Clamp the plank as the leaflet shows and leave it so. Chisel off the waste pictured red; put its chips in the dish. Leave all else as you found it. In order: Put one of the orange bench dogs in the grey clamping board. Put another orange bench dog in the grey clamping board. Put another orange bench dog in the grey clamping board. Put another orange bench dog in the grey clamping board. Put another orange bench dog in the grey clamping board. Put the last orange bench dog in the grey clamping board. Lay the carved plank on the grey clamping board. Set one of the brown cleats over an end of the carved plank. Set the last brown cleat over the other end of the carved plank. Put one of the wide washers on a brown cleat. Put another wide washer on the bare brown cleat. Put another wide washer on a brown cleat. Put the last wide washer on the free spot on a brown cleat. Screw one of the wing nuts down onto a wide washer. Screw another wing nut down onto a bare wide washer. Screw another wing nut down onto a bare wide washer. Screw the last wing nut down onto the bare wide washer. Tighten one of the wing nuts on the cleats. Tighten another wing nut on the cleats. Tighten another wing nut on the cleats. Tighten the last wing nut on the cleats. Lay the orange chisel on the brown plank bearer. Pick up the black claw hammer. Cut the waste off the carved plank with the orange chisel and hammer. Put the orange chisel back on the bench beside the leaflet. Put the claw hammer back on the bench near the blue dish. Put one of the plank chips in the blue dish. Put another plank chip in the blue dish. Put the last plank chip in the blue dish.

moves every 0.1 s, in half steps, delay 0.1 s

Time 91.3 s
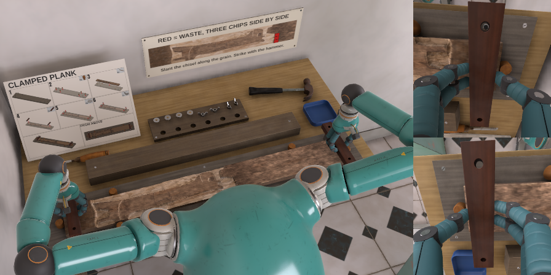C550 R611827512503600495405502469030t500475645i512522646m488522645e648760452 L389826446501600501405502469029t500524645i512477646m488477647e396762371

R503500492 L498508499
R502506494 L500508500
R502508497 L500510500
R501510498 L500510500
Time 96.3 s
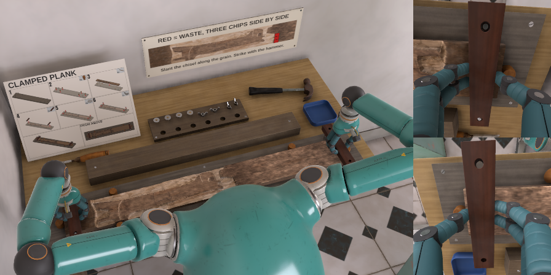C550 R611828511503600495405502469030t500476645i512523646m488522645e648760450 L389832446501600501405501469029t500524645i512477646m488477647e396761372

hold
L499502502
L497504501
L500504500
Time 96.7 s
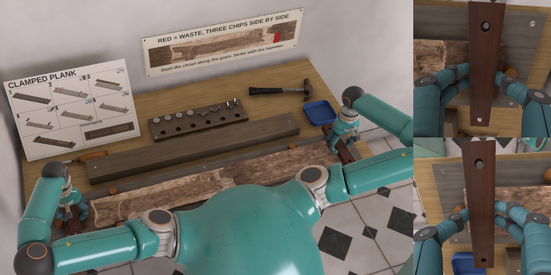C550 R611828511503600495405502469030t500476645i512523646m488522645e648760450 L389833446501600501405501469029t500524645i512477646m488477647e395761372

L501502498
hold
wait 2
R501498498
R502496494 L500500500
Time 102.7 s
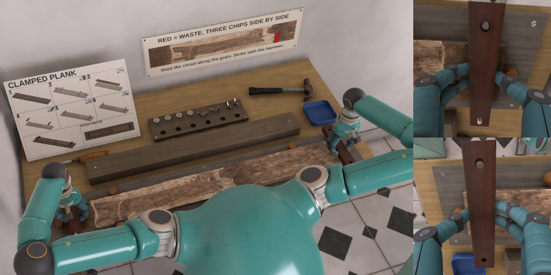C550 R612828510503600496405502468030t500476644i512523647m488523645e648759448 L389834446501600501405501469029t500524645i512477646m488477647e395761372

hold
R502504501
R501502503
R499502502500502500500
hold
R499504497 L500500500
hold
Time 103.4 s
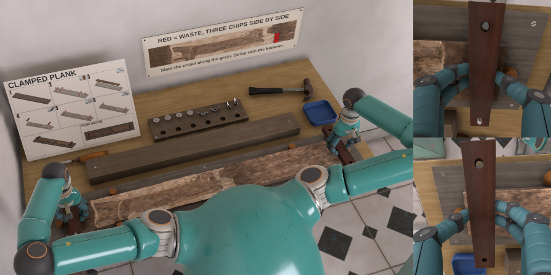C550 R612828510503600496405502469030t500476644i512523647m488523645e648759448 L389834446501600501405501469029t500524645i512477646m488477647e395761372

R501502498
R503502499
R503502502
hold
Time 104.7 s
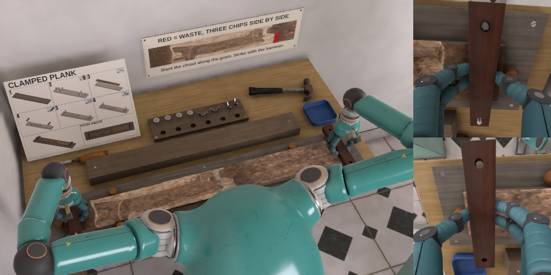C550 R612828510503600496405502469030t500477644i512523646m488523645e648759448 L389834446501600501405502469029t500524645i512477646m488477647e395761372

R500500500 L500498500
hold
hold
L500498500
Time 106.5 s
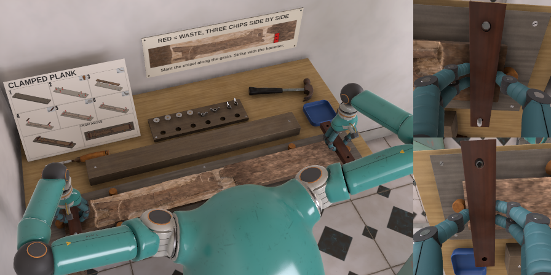C550 R611828514503600495405501469030t500477644i512523647m488523646e648759454 L389835446501600501405501469030t500525645i512478646m488478646e395761372

R500510500
R500512500
R500510500
R500510500
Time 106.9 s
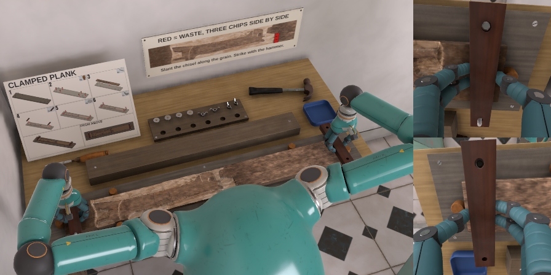C550 R611831514503600495405501469030t500477644i512523647m488523646e648759454 L389835446501600501405501469030t500525645i512478646m488478646e395761372

R500510500
R500510500
R500510500
R500510500
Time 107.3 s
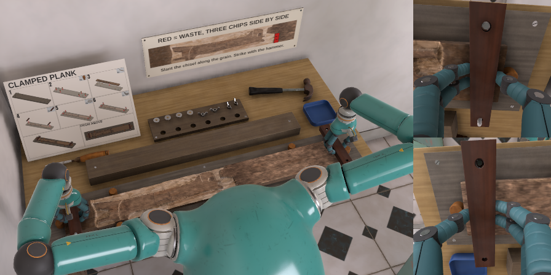C550 R611833514503600496405501469030t500477644i512523647m488523646e647759454 L389835446501600501405501469030t500525645i512478646m488478646e395761372

R500510500
R500510500
R500510500
R500512500
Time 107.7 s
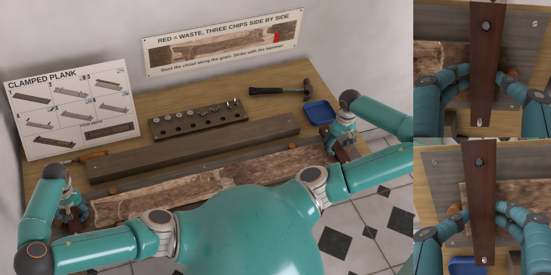C550 R611835514503600496405501469030t500477644i512523647m488523646e647759455 L389835446501600501405501469030t500525645i512478646m488478646e395761372

R500508500
hold
R500502500
hold
hold
R500500500
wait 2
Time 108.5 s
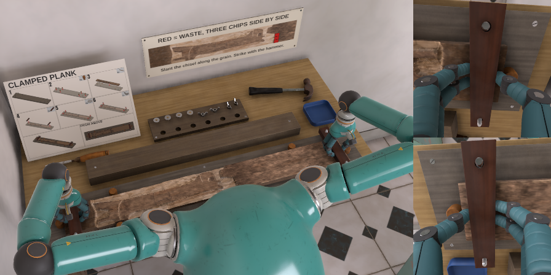C550 R611836514503600496405501469030t500477644i512523647m488523646e647759455 L389835446501600501405501469029t500525645i512478646m488478646e395761372

Lt500471487i500523490m500523491
hold
R500500500
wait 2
Rt500521492i500482494m500483495 Lt500479493i500517494m500517495
Rt500506498i500495499m500495499 Lt500494499i500505499m500505499
Rt500499500i500501500m500501500 Lt500501500i500499500m500499500
Rt500498500i500502500m500502500 Lt500502500i500498500m500498500
Rt500497500i500503500m500503500 Lt500503500i500497500m500497500
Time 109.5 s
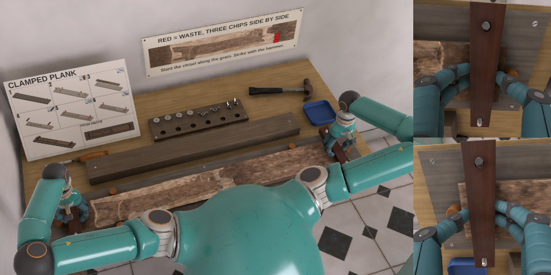C550 R611836514503600496405501469033t500474645i512525647m488525646e647759455 L389835446501600501405501469033t500527646i512476646m488476647e395761372

Rt500496500i500505500m500504500 Lt500504500i500496500m500495500
Rt500495500i500506500m500505500 Lt500505500i500495500m500494500
Ri500504500 Lt500503500i500495500
Rt500498501
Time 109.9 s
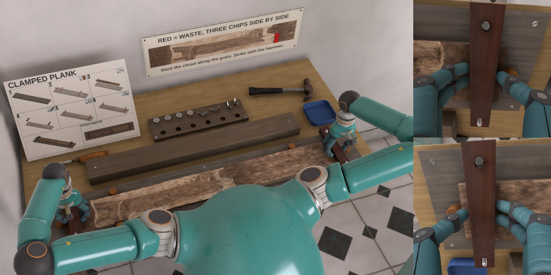C550 R611836514503600496405501469043t500470645i512530647m488529646e647759455 L389835446501600501405501469043t500531646i512472646m488471647e395761372

Rt500499501
R500496500 L500496500
R500478500 L500478500
R500454500 L500456500
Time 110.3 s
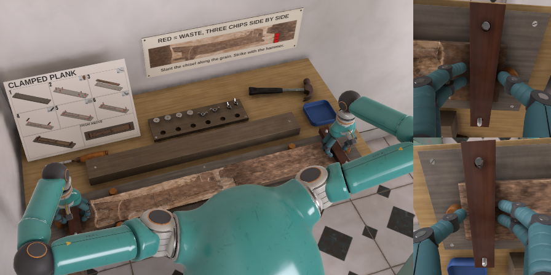C550 R611835514503600495405501469046t500468646i512531647m488531646e647759455 L389834446501600501405501469045t500532646i512469646m488469647e396761372

R500434500 L500438500
R498424499 L500430500
R498434499 L497440501
R500454500 L499458502e497506501
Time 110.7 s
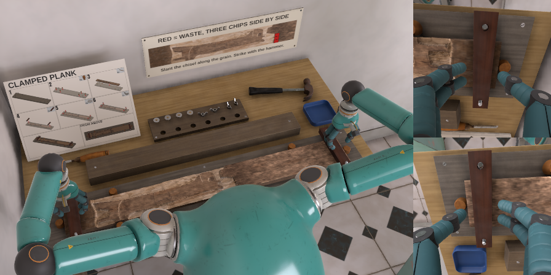C550 R610821514503600496405502469046t500468646i512531647m488531646e647758452 L389820446501600502405502469045t500532646i512469646m488469647e397760371

R500478500 L500478500
hold
R500500500 L500500500500498500500
hold
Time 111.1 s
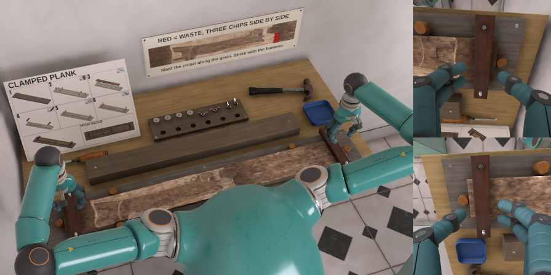C550 R610817514503600496405502469046t500468646i512531647m488531646e647759452 L389816446501600502405502469045t500532646i512469646m488469647e396761371

hold
Lt500501500i500499501m500499500
Lt500508502i500492502m500492502
Lt500518504i500478504m500479503
Lt500535502i500468502m500470502
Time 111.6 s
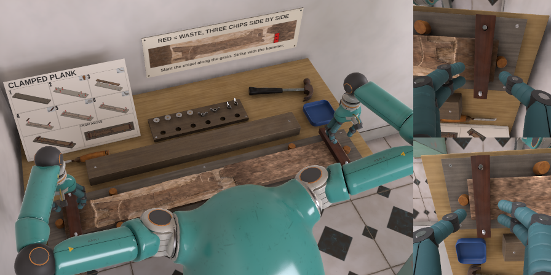C550 R611817514503600496405502469046t500468646i512531647m488531646e647759453 L389816446501600502405502469061t500539648i512461649m488461649e396761371

Lt500533499i500469499m500470499
Li500476496m500475496
Lt500514496m500485497
hold
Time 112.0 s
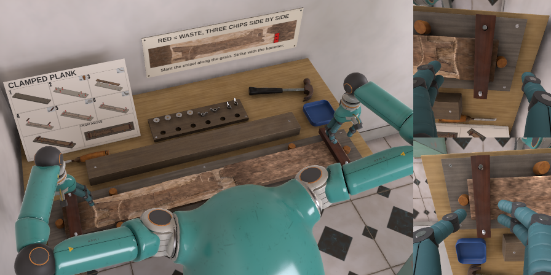C550 R611817514503600496405502469046t500468646i512531647m488531646e647759453 L389816446501600502405502469126t500572647i512428647m488429647e396761371

Lt500504498
Rt500499500m500501501 Lt500500499
Rt500492502i500507501m500508502 Lt500499500
Rt500481504i500521503m500522504
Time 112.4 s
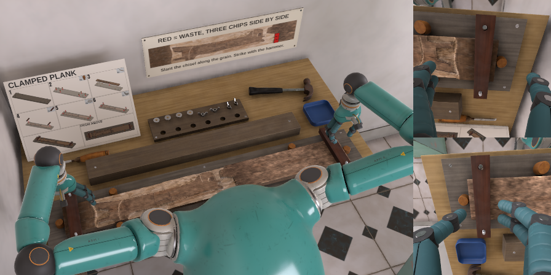C550 R610817514503600496405502469049t500466646i512532647m488533647e647759453 L389816446501600502405502469126t500575645i512426647m488426647e396761371

Rt500465502i500533502m500532502
Rt500466498i500532499m500531499
Rt500478496i500524496m500524496
Rt500487496i500513497
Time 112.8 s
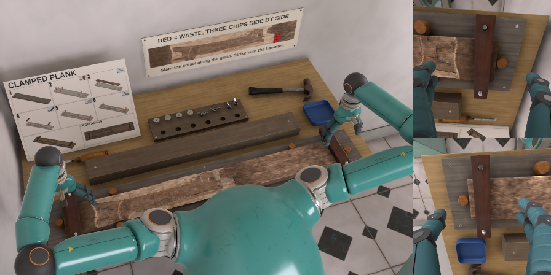C550 R610817514503600496405502469120t500430647i512567648m488568648e647759453 L389816446501600502405502469126t500575645i512426647m488426647e396761371

hold
hold
Rt500499500
Rt500501500 B507503499
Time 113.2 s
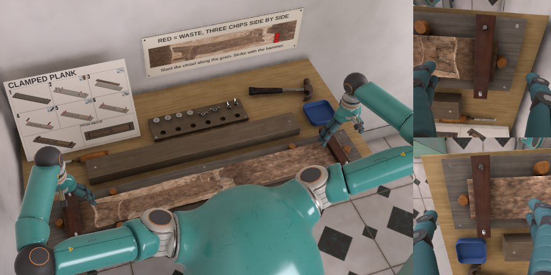C550 R611817514503600496405502469126t500424645i512574647m488574647e647759453 L389816446501600502405502469126t500575645i512426647m488426647e396761371

B519508497
B529513496
B530514496
B520509497
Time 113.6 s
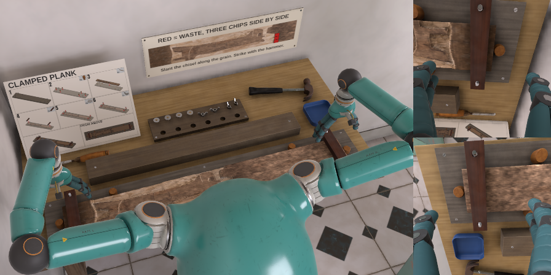C550 R604817522503600495405502470126t500425645i512574647m488574647e640759460 L382817456501600501405502470126t500575645i512426647m488426647e389761380

hold
hold
hold
hold
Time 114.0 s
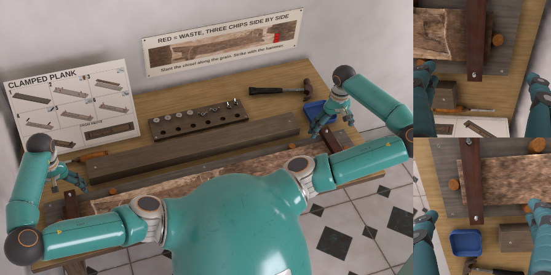C550 R604817523503600496405502470126t500425645i512574647m488574647e639759461 L381816457501600502405502470126t500575645i512426647m488426647e387761382

hold
hold
hold
hold
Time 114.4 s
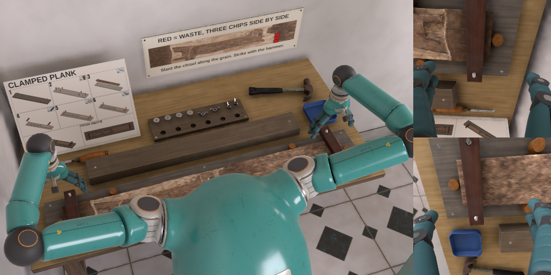C550 R603817523503600496405502470126t500425645i512574647m488574647e639759461 L381816457501600502405502470126t500575645i512426647m488426647e387761382

hold
R487500505500496500500t500509500i500492500m500491500 L516500518500506500500t500491500i500508500m500509500
R471500511500490500500t500513500i500488500m500488500 L536500539500512500500t500488500i500512500m500512500
R453500519500484500500t500512500i500489500m500488500 L554502563500520500500t500489500i500511500m500511500
R443500524502480501500t500509500i500490500m500489500 L565502575500524500500t500492499i500511499m500510499
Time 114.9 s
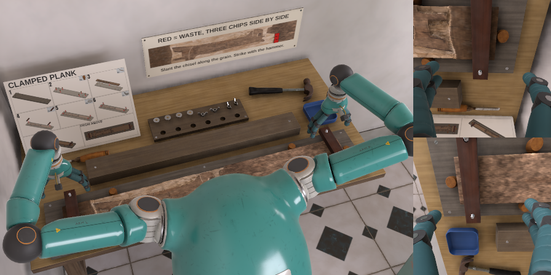C550 R599817525503600496406502466112t500435646i512564647m488564647e639760467 L386816463501600501403502476112t500565646i512436647m488436647e383762390

R434500526502478501500t500506500i500490500m500489500 L571500580500526500500t500493500i500511500m500510500
R430500525502476501500t500505500i500490500m500489500 L573500581500526500500t500494500i500511500m500511500
R429500527500476500500t500505500i500490500m500489500 L572502583500526500500t500494500i500512500m500511500
R428500528500476500500t500507500i500490499m500489496 L571502584500526500500t500493500i500512497m500511498
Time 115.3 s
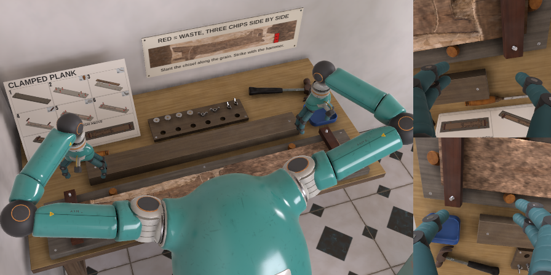C550 R585816530503600497413502450092t500443646i512553647m488551647e636764482 L402816480501600501400501495092t500557646i512448647m488448647e376768413

R428500528501476503500t500508500i500489495m500489492 L574500584500526500500t500493499i500512492m500511493e496526623
R428500528501476503500t500508500i500489490m500487486 L573500581500526500500t500492500i500513486m500512488
R428500528502476501500t500508497i500487485m500488487 L575500582500528500500t500491498i500511487m500512486
R429502527502476501500t500508494i500489488m500489491 L572502583500526500500t500491494i500510491m500511490
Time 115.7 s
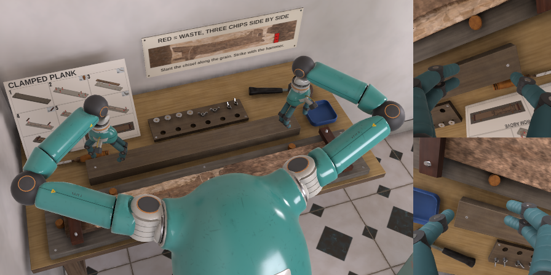C550 R569817536503600498424501435068t500452646i512538640m488535636e629771500 L418816498501600500401501515067t500548645i512466636m488464638e377774441

R427500525501476503500t500509491i500489493m500497497 L574502584503526499500t500491491i500503497m500509495
R429500527501476503500t500511488i500497498m500496499e446518562 L575500582503526499500t500490487i500503499m500503498
R429500527500476500500t500511489i500496499m500497500e443516558 L573500581500526500500t500489490i500504500m500504500
R428500528502476501500t500509493e439514555 L572500583500528500500t500491493m500502500
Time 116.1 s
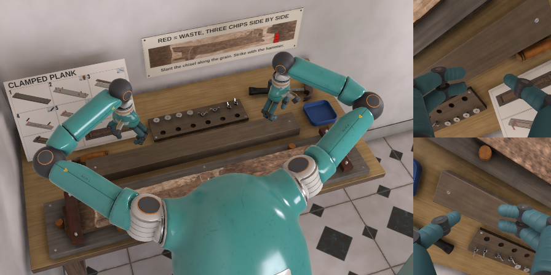C550 R553817542502600499437500423046t500465634i512528631m488528631e617775514 L434816516501600500406501534046t500535634i512472631m488473631e388777464

R428500528502476501500t500507497m500498500 L574502584502528501500t500493497
R429500527502476501500t500496504i500498499m500498499 L572500583502526501500t500501503i500504499m500504499
R430500525501476503500t500502502i500493498m500493498e436504537 L561500588502526501500t500506502i500501500m500501500e575474563
R429500527501476503500t500502499i500499500m500499500e438490531 L551502595503526499500t500497499e582472558
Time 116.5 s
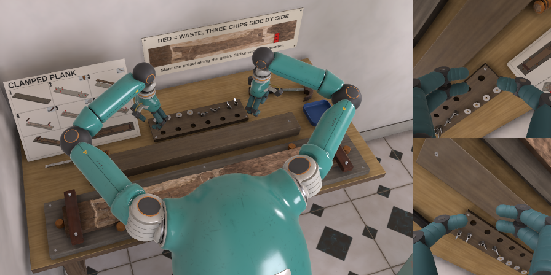C550 R538817547502600499452500412038t500470632i512525630m488525630e603778524 L449817534500600499415501553036t500529631i512476630m488476630e404776482

R429498527502476501500i500501501m500501501e435488528 L538510601503526499500t500495498i500499500m500499500
R430500528502476501500t500502498 L526528597501524498500t500495498i500499500m500499500
R437502525499478502500 L517556579500514500500
R445500521499480502500e451486512 L511576556
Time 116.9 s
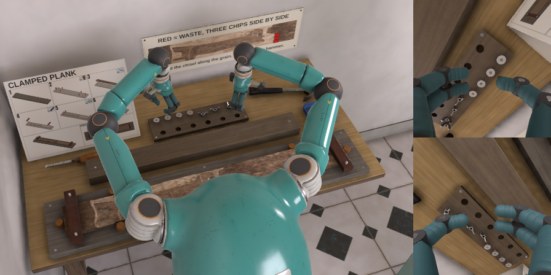C550 R522817553501600500469500405034t500474630i512524630m488524631e589777530 L457821555500600499426501567034t500526630i512476631m488475631e422777492

R458500515502486501500e464482507 L505572535
R471498511502490501500e475492505 L501554523503500499500
R485500504 L501528513
hold
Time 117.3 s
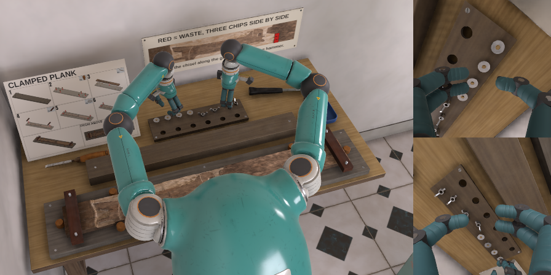C550 R514816556500600499478499402034t500474630i512525630m488525631e582775531 L458834562500600499426500568034t500526629i512475631m488475631e427783495

R500500500
hold
hold
hold
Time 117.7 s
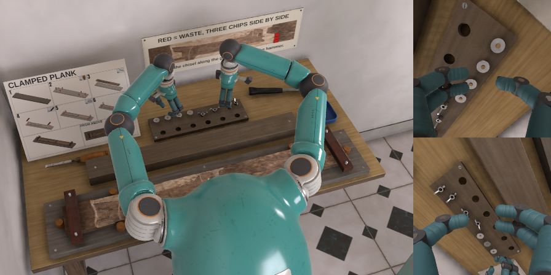C550 R514817556500600500478500402034t500474630i512525630m488525631e582775531 L458834563500600500426500568034t500526629i512475631m488475631e427783495

L498516499
L498534499
L498542499
L500540500
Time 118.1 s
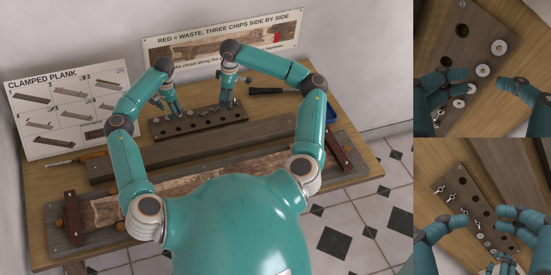C550 R514817556500600500478500402034t500474630i512525630m488525631e582775531 L458840562500600500426500567034t500526629i512475631m488475631e426786495

L501532498
L501526498
L500514500
hold
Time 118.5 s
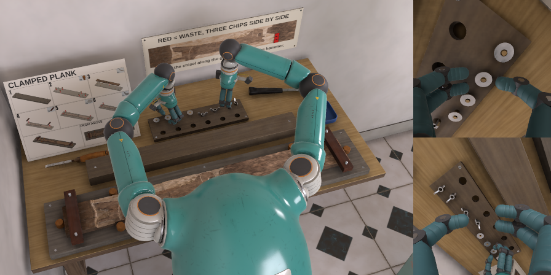C550 R514816556500600500478500402034t500474630i512525630m488525631e582775531 L458846562500600500426500567034t500526629i512475631m488475631e426789495

hold
Lt500496500i500504500m500504500
Li500505500m500505500
Lt500496500i500505500m500505500
Lt500497500i500505500m500505500
